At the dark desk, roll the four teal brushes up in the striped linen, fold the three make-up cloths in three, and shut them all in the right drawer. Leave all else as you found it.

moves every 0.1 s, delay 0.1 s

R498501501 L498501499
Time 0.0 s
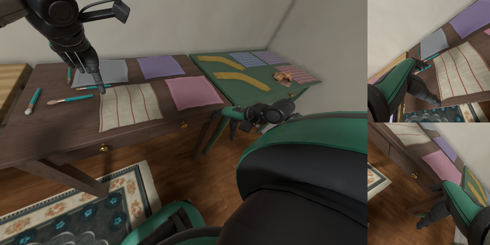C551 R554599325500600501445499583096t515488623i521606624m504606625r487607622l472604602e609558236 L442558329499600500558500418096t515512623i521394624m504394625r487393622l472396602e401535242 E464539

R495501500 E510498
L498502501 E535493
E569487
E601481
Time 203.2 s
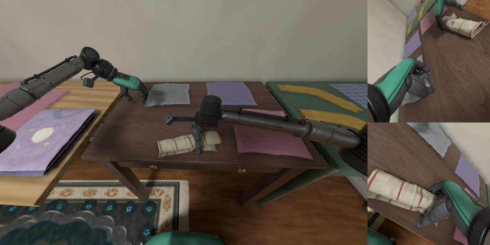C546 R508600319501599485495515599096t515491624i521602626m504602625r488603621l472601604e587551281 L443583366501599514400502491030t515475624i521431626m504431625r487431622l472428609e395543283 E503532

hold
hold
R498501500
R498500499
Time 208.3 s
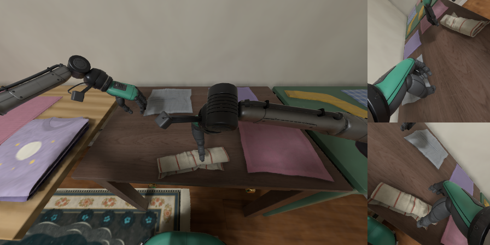C546 R508585304501599486488514598096t515491624i521602626m504602625r488603621l472601604e591545277 L446584346501599514400502491030t515475624i521431626m504431625r487431622l472428609e382543266 E503532

L501501481 B517504499
L501500481 B516504500
L501500482 B516503500
L501501484 B515503501
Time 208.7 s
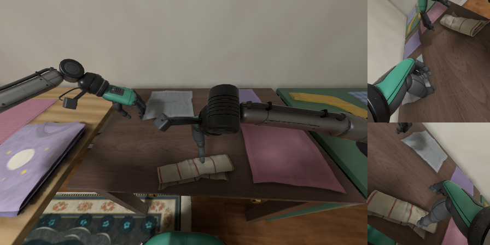C547 R508584303502599487488514598096t515491624i521602626m504602625r488603621l472601604e591545275 L447584337500599514400502491030t515475624i521431626m504431625r487431622l472428609e377542258 E503532

L501500484 B514502500
L501500485 B513502500
L501500486 B512502500
L500501488 B510502501
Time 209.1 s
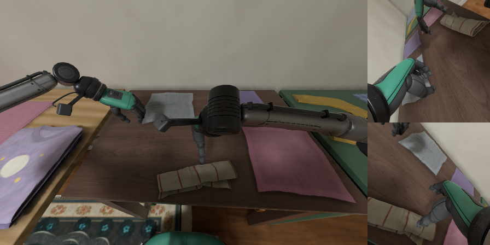C547 R508584302501599487488514598096t515491624i521602626m504602625r488603621l472601604e591544274 L448583331501599514400502491030t515475624i521431626m504431625r487431622l472428609e374541253 E503532

L499502490 B509502500
L499501491 B507502500
L500500493 B506501500
L499501495 B504501500
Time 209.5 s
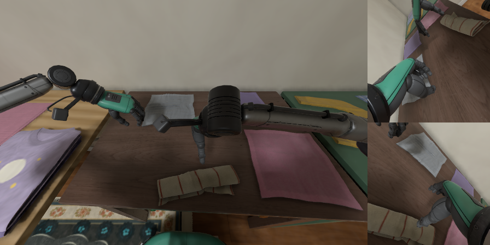C547 R508584301501599487488514598096t515491624i521602626m504602625r488603621l472601604e591544274 L449583327501599514400502491030t515475624i521431626m504431625r487431622l472428609e373540250 E503532

L499501496
hold
L498501498
L498501498501500500500
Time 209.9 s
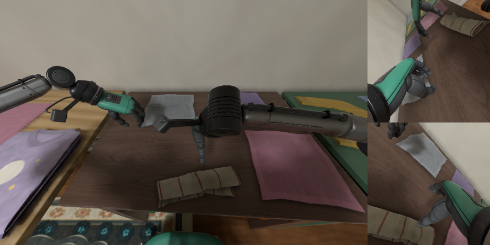C547 R508584301501599487488514598096t515491624i521602626m504602625r488603621l472601604e591544274 L449583326501599514400502491030t515475624i521431626m504431625r487431622l472428609e372540250 E503532

hold
hold
R498500503501497500500t500503501m500499500r500497500l500498501 L498501500t500501500i500499500m500499500r500499499l500499500
R498500506502494500500t500509501i500494500m500493500r500492500l500494503 L499501502i500498500
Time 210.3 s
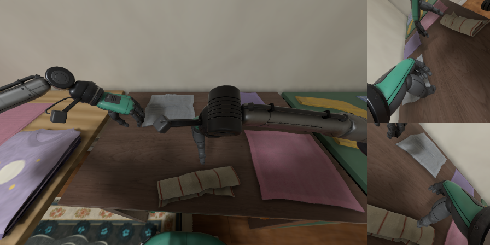C547 R508584301502599487487513598096t515491624i521602626m504602625r488603621l472601604e591544275 L449583326501599514400502491030t515475624i521431626m504431625r487431622l472428609e372540249 E503532

R498500511503491500500t500513500i500489500m500488500r500487500l500490504 L500501504501499500500
R498501515503489500500i500490500m500488500r500487500l500489504 L500502505i500499500r500499500
R498501518504487500500t500508499i500491499m500488500r500487500l500491502 L499503505
R499501519505485501500t500510500i500490500m500488500r500487500l500490501 L499504506
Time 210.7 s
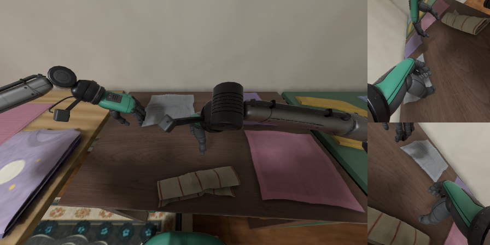C547 R508584306503600491474510596071t515504624i521591626m504590625r488589621l472589609e592544273 L449583328500599515401502490032t515476624i521430626m504430625r487430621l472428609e373540250 E503532

R498501519505485501500t500514500i500489500m500488500r500488500l500488500 L500504506501500499500
R498502519505485500500t500512500i500488500m500488500r500488500l500488500 L501504506
R498502519504485500500t500510500i500488500m500493500r500495500l500496500 L500505506501499499500
R498502518504485501500t500502500i500495500m500495500r500496500l500496500 L500506507
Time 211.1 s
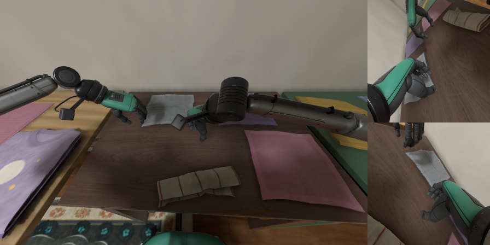C547 R507584315504600499454503589043t515518624i521577626m504575626r488573621l472575609e595545271 L450584330501599516401503489032t515476624i521430626m504430625r487429621l472428609e374541252 E503532

R498501518505485501500t500502500i500495500m500496500 L500506507
R498502518505485501500t500499500i500498500m500499500 L501506507
R498502518505485500500t500505499i500495499m500499499e515498487 L500506506501499500500
R498503517504485500500t500502500i500499500m500499500e513497489 L501506506
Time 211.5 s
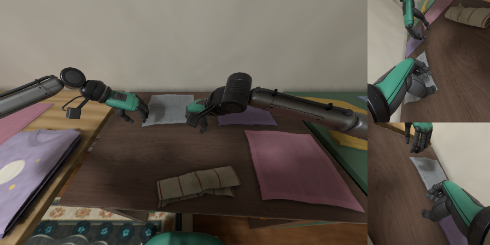C547 R507585323502600505437497577036t515520624i521571626m504571626r488571621l472573609e596545270 L450586334501599516401503489032t515476624i521430626m504430625r487429621l472428609e375542255 E503532

R497502517504484500500t500502500i500499500 L500506506
R497503517504484500500t500504500i500498500m500498500 L501507507
R497505517503485499500t500501500i500501500m500499500 L501508507501499499500
R497507516503485498500 L501508507
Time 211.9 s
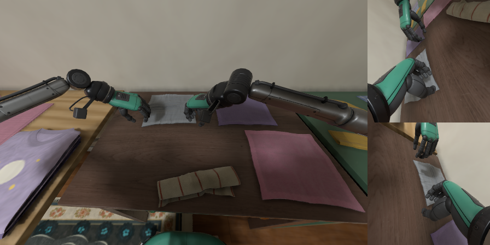C547 R506585330501599512421493561030t515524624i521568625m504570625r488571621l472573609e596545270 L451588337501598517401503488032t515476624i521430626m504430625r487429621l472428609e376543257 E503532

R497509516502484497500m500501500 L500509506501499500500
R497510516502484497500 L501509506501499500500
R497512516503485497500 L501511507
R497514516503485497500 L501511507501499499500
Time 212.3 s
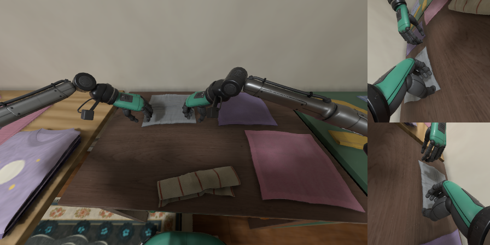C547 R506589337502599515410495543032t515524624i521570625m504570625r488571621l472573609e593546272 L452592340501598519401503486032t515476624i521430626m504430625r487429621l472428609e378545258 E503532

R497515516503484497500 L502512507
R497515515502484498500 L502512507502499500500
R498514513502486498500 L501512506
R498513511502488498500 L500510505
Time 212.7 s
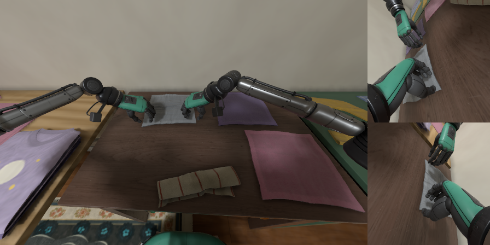C547 R505595344501598518403497522032t515524624i521570625m504571625r488571621l472573609e588548275 L453596343500598520401504485032t515476624i521430626m504430625r487429621l472428609e379547260 E503532

R498510508502491498500 L500508503500499499500
R498508506501493498500 L500506502
Re503500498
L499502500
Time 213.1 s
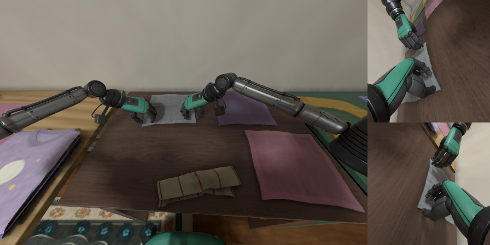C547 R505598348501598521401499510032t515524624i521570625m504571625r488571621l472573609e584550277 L454599344501598520401504484032t515476624i521430626m504430625r487429621l472428609e381548262 E503532

R499500499501500500500
hold
hold
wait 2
R498500497 L498500497
